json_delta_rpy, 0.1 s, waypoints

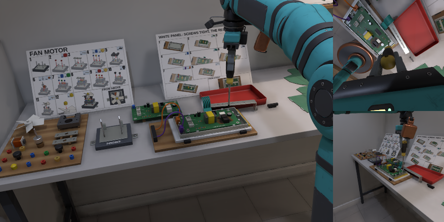R 688 117 225, 0 3 -100, 97 -25 0, 31. Camera -210 266 566, 86 9 -50, 5 -100 -8

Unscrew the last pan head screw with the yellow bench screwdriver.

{"arm": {"position": {"x": -1.1, "y": 1.0, "z": -3.2}, "rotation": {"roll": 0.0, "pitch": 0.0, "yaw": -25.0}, "grip": 0.00}}
